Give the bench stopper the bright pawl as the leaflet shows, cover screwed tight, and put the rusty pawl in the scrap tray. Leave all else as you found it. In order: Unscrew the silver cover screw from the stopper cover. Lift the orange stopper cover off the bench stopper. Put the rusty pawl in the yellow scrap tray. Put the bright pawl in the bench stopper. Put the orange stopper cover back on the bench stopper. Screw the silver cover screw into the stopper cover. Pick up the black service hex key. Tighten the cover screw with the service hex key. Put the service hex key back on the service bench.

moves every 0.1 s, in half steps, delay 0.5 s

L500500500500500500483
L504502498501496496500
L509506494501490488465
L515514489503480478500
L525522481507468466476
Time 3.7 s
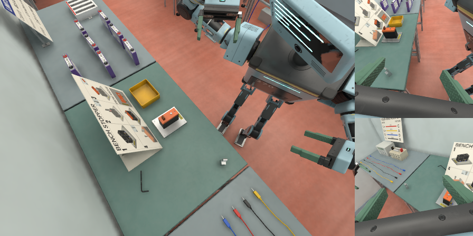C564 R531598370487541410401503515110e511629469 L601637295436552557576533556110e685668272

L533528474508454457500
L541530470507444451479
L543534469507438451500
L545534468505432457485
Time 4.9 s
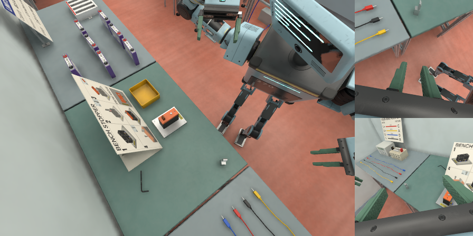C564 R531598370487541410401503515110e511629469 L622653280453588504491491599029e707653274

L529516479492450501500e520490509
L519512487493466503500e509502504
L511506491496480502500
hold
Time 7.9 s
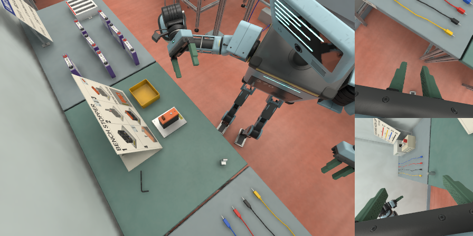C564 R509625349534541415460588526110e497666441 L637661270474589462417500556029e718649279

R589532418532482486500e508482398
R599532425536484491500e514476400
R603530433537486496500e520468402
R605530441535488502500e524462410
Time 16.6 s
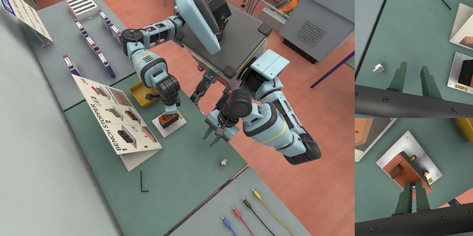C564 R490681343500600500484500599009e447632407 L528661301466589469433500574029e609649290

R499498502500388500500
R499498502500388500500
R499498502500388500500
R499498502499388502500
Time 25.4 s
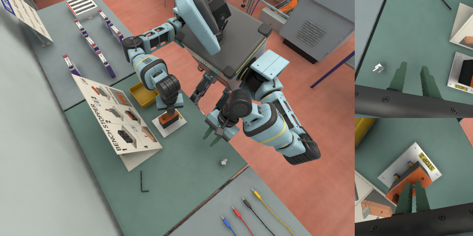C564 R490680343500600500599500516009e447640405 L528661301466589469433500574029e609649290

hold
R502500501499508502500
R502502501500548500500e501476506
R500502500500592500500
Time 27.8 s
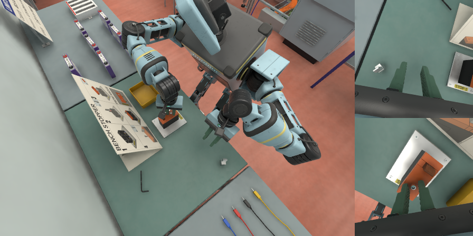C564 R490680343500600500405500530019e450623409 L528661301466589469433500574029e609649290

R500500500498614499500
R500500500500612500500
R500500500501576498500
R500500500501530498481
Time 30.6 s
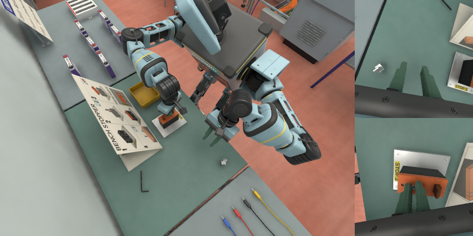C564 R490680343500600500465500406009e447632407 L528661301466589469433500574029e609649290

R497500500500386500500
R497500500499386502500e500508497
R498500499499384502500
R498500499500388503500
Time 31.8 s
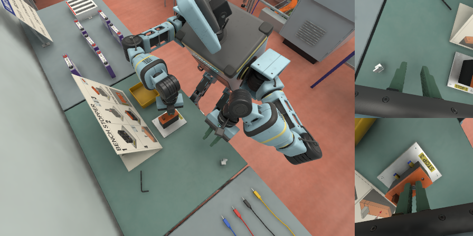C564 R490680343501600500599499517009e447639405 L528661301466589469433500574029e610648291

R500500500500518500500
R500500500500562500500
R500500500500600500500e500486503 Le500498500
R500500500500614500500
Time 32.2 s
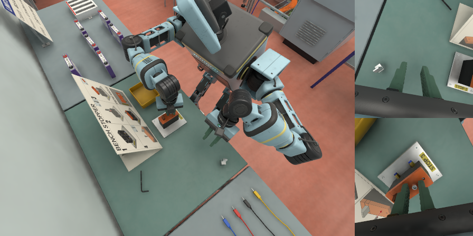C564 R489680342500600500599500516019e447638406 L528661301466589469433500574029e610648291

R500500500500616500500
R500500500498616499500
R500500500500616497500e500486503
R500500500501616498500 Le496504499
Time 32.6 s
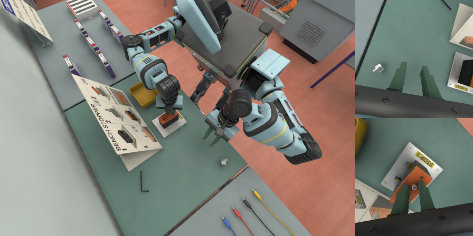C564 R489680342500600500597500474019e447637406 L528661301466589469433500574029e610648291

R500500500500614500500
R502500501500614500500e501482506
R500498500498616499500
R500502500498616499500
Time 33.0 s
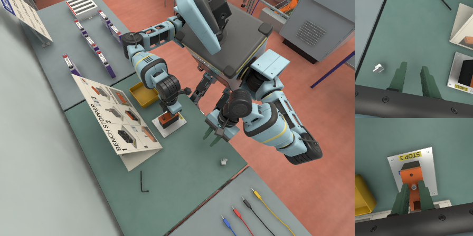C564 R489680343500600500541500409019e447634406 L528661301466589469433500574029e610648291

R500502500500616500500
R500498500500616500500e507474505
R500500500500614500500
R500500500500614497500
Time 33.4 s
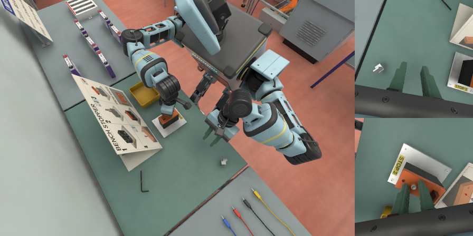C564 R490680343500600500456500410019e447631407 L528661301466589469433500574029e610648291

R500500500500616497500
R500500500500616500500
R500500500500614500500e510474502
R501498498500614500500
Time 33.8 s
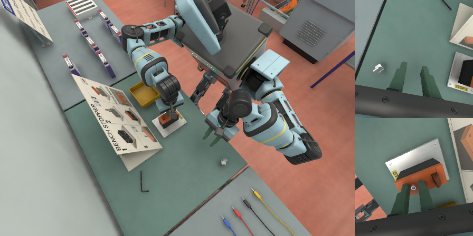C564 R489680343500600500403500476019e448626408 L528661301466589469433500574029e610649291

R500500500501616498500
R500500500501616498500
R500500500500614500500e514472505
R502500501500614500500
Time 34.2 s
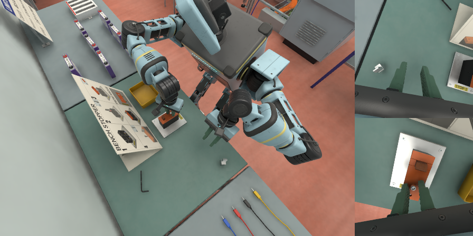C564 R489680343500600500426500568019e450622409 L528661301466589469433500574029e610649291

R502500501500598500500
R500500500500552500500
R498500499500516500481
hold
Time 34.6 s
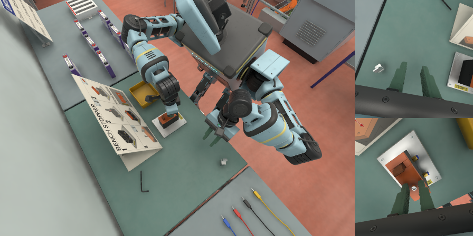C564 R489680343500600500494500600019e452616410 L528661301466589469433500574029e610649291

hold
hold
R500500500500480500500
R500500500500436500500
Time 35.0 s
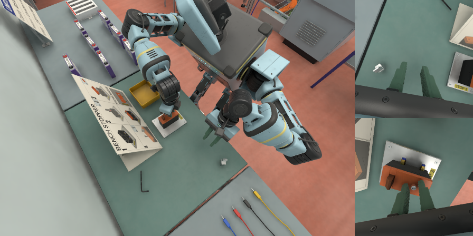C564 R490681343500600500539500592013e454613410 L528661301466589469433500574029e610649291

R500500500500400500500
R500500500500386500500e488522496
R500500500500386500500
R500500500499386502500
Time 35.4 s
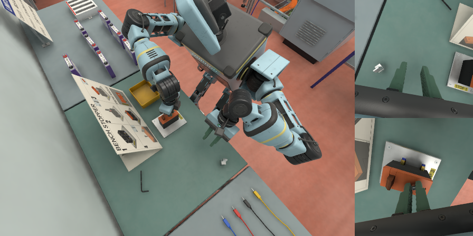C564 R490680343500600500534500594009e454614410 L528661301466589469433500574029e610649291

R500500500499384502500
R500500500500384500500
R500500500500384500500
R499500502500386500500
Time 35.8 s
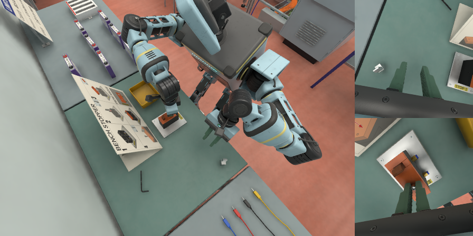C564 R490680343500600500455500589009e451619409 L528661301466589469433500574029e610648291

R499500502500386500500e495518497
R499500502502384501500
R499500502500384503500
R499500502499386502500
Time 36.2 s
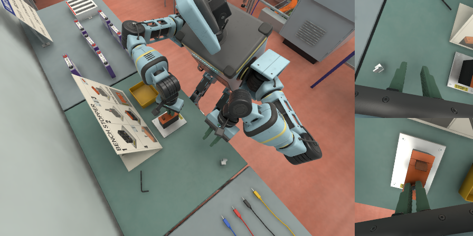C564 R490680342500600500402500522009e449625408 L528661301466589469433500574029e610648291

R497500500500384500500
R497500500500384500500e498514496
R497500500500386500500
R497500500502386501500
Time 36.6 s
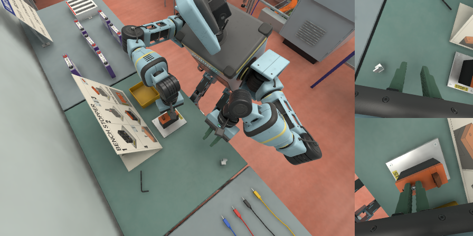C564 R490680342500600500428500431009e448629407 L528661301466589469433500574029e610649291

R497500500500384503500
R497500500499384502500
R497500500500386500500e500510497
R497500500500384500500
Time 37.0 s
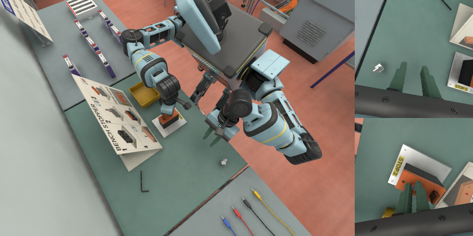C564 R490680343501600500496500400009e447633407 L528661301466589469433500574029e610648291

R498500499499384502500
R498500499499384502500
R498500499499404502500
R498500499502448501500
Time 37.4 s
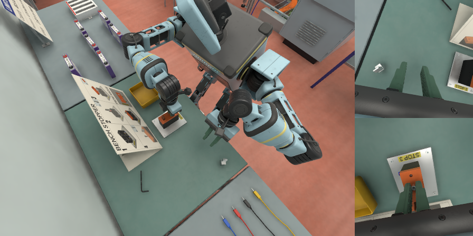C564 R490680343500600500574500433009e447636406 L528661301466589469433500574029e610648291

hold
R498500499499498502500
hold
hold
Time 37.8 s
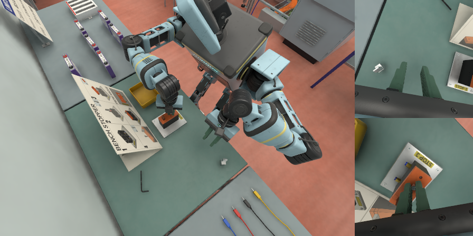C564 R490680343500600500600500509009e447639406 L528661301466589469433500574029e610648291

R498500499500502500510
hold
R500500500
hold
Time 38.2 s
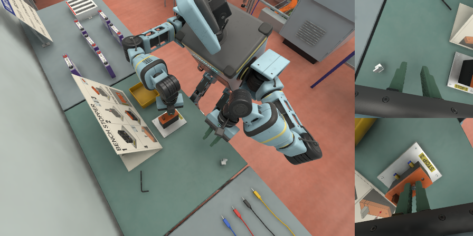C564 R490680343500600500599500517009e447639405 L528661301466589469433500574029e610648291

R502500501500518500500
R500500500500564500500e500490503
R500500500500600500500
R500500500500612500500
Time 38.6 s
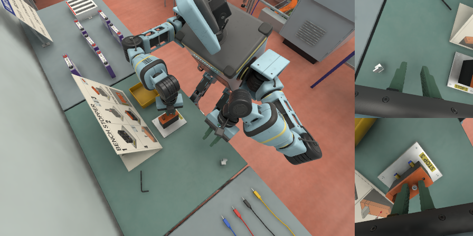C564 R489680343500600500599500516019e447639405 L528661301466589469433500574029e610648291

R500500500500616500500
R500500500500616500500e501480506
R500500500498616499500
R500500500498616499500
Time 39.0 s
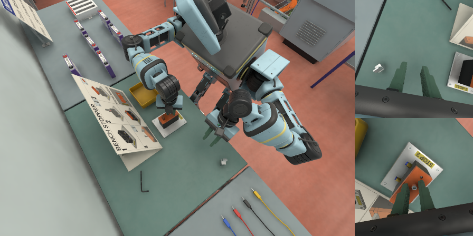C564 R489680343500600500597500474019e447637406 L528661301466589469433500574029e610649291

R500500500501614498500
R500500500501614498500
R500500500500616500500
R500500500500616500500
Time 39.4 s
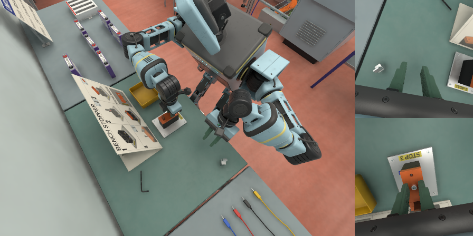C564 R490680343500600500541500409019e447634407 L528661301466589469433500574029e609649290

R500500500500616500500e504476505
R500500500500616500500
R500500500498616499500
R500500500498614499500
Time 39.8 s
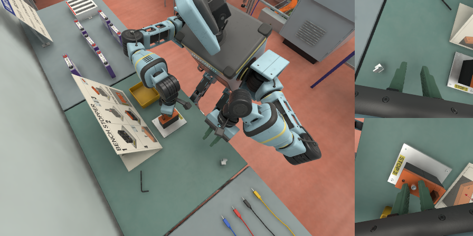C564 R489680343500600500457500410019e447631407 L528661301466589469433500574029e609649290

R500500500500614500500
R501500498500616500500e509474504
R500500500500616500500
R500498500501614498500
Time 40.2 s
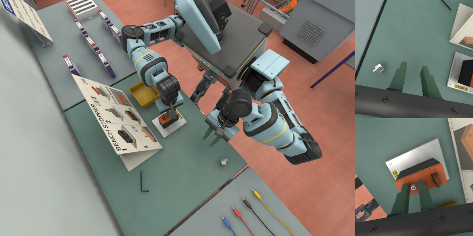C564 R490680343500600500403500476019e448627408 L528661301466589469433500574029e610648291

R500500500501616498500
R500500500500616500500
R502500501500614500500e514470505
R500500500500614500500
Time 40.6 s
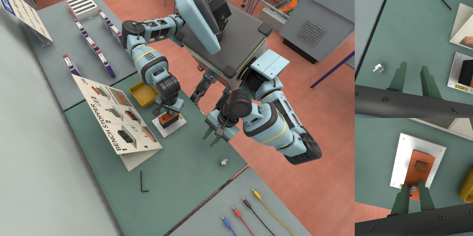C564 R489680343500600500420500559019e450622409 L528661301466589469433500574029e610649291

R500500500500598500500
R500500500500554500500
R500500500500514500481
hold
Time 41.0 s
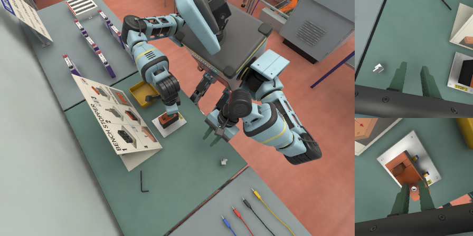C564 R489680343500600500494500600019e452617410 L528661301466589469433500574029e610649291

hold
hold
R500500500500482500500
R500500500500438500500
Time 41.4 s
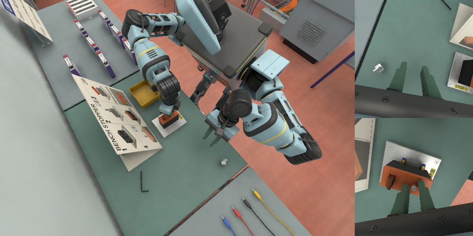C564 R490680343500600500539500592015e454613410 L528661301466589469433500574029e610649291

R500500500500400500500
R500500500500386500500
R500500500500384500500
R500500500500384500500e493518495
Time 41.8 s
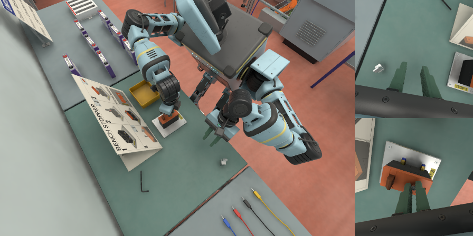C564 R490680343500600500533500594009e454614410 L528661301466589469433500574029e610649291

R500500500500386500500
R500500500499386502500
R500500500499384502500
R500500500500384500500
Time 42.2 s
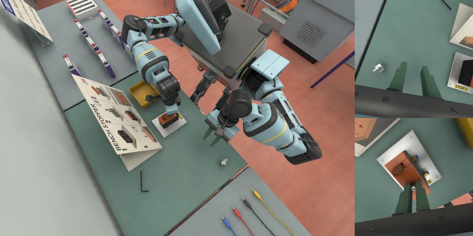C564 R490680343500600500454500589009e451620409 L528661301466589469433500574029e610649291

R499500502500386500500
R499500502500384500500
R499500502500384500500
R499500502500386500500e499514494
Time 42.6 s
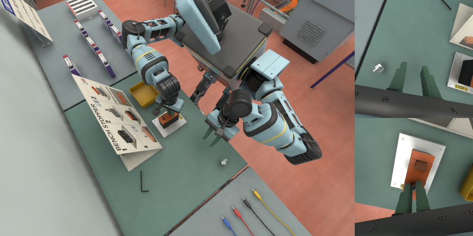C564 R490680342500600500401500511009e449625408 L528661301466589469433500574029e610649291

R497500500500384503500
R497500500500384503500
R497500500500384500500
R497500500500386500500
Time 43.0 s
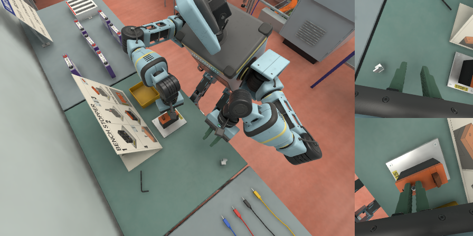C564 R490680343500600500421500439009e447630407 L528661301466589469433500574029e610649291

R497500500499386502500
R497500500499384502500e501508496
R497500500502384501500
R497500500502386501500
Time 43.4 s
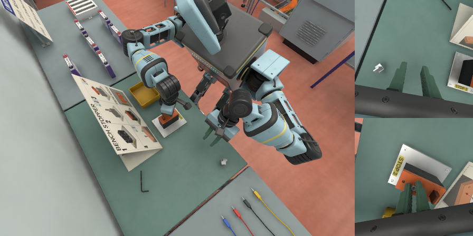C564 R490680343500600500497500400009e447633407 L528661301466589469433500574029e610649291

R497500500499386502500
R498500499499384502500
R500500500502402501500
R500500500502448501500
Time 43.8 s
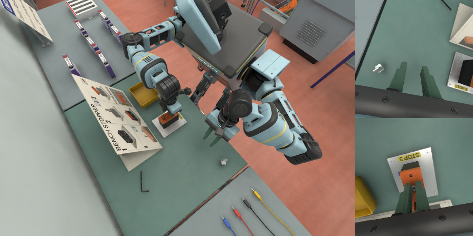C564 R490680343501600500575500434009e447636406 L528661301466589469433500574029e610648291

R500500500500484500500
hold
hold
R500500500500500500510
